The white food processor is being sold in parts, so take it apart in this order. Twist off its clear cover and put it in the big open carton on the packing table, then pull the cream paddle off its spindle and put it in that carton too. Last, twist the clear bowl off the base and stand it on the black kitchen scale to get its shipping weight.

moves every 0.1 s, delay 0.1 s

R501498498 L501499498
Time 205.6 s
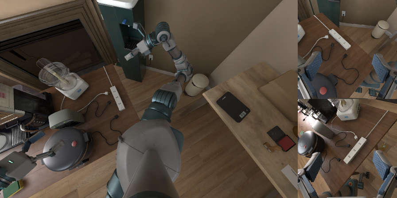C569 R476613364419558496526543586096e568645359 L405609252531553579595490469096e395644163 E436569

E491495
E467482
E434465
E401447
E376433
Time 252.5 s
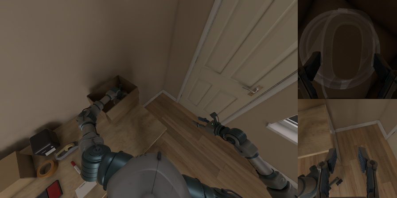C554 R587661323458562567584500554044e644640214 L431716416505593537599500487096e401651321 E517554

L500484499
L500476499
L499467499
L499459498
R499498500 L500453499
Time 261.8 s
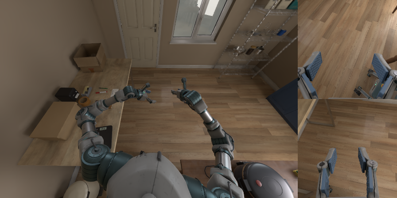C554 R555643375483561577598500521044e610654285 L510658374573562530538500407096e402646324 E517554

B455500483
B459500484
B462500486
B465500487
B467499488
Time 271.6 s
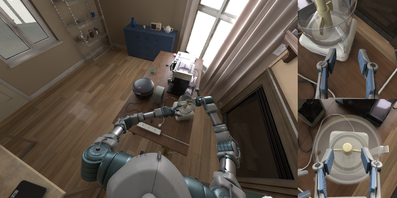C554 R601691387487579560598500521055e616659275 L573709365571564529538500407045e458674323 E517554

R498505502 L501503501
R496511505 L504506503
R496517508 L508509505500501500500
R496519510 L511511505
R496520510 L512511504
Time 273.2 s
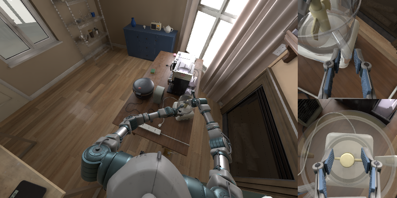C554 R600705394487579560598500521051e608661281 L581718369571565528537500407014e469673322 E517554

R498497498500500500460
R498498498500500500474
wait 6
L499498498
hold
hold
R499495499
R499492499
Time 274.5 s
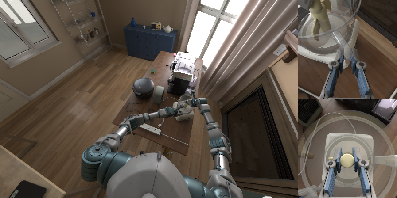C554 R600705394487579560598500521020e608661281 L581718369571565529537501407013e469673322 E517554

R499488499
R499483499
R498482498
R498487498
R499489499
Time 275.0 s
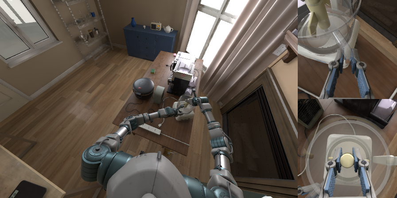C554 R600700394487579560598500521020e610659281 L581718369571565529537501407013e469673322 E517554

R499492499
R499495499
hold
hold
R498498499
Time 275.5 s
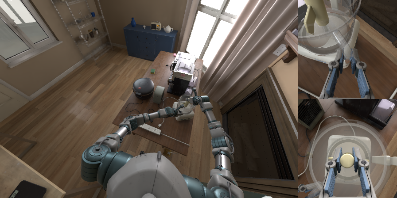C554 R600698394487579560598500521020e610658281 L581718369571565529537501407013e469673322 E517554

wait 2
R499493498 L499498498499500499531
R499486498
R499477499
R498471499 L497498498
R498466499 L494495497
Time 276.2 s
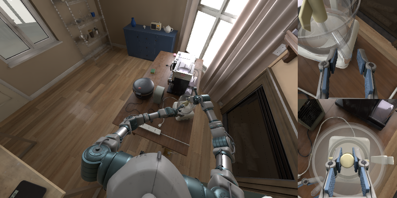C554 R600692394487579560598500521020e611656281 L581718368571564529537500407044e469673322 E517554

R498464499 L490492496
R498463499e499488508 L484486494
R498463498 L479480491
R498465494500501500500 L476474490
R500466487500502500500 L475468490
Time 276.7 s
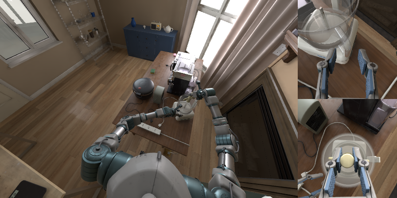C554 R599673394487579560598500521020e614650283 L574711365571564529537500407044e458674323 E517554

R502469475500504500500 L475462491
R504471465500505500500 L473459492e474487512
R505473458500506500500 L467463495
R504473456499506500500 L461468499
R504473455499506500500 L455473503
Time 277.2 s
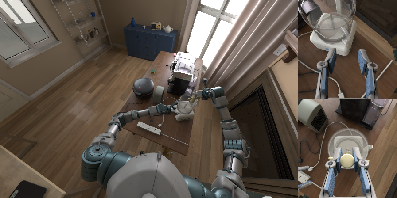C554 R602658378493578562599500512020e625648272 L559693362571564529537500407044e441669327 E517554

R504473455499506500500 L452476504
R504474456499506500500 L451477505500500499500
R504474456499506501500 L451477505
R504474457499506501500 L451477505
R504476460499506500500 L451477504
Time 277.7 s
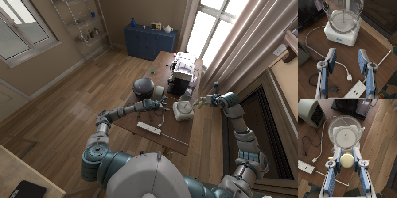C554 R605644354499578562600500501020e635644258 L534680365572563529538500407044e418661326 E517554

R503482469499504500500 L451477505500501499500e457475491
R501488480499503500500 L451478505e457473488
R500493491 L451478506500500499500
L451478505
L453478505
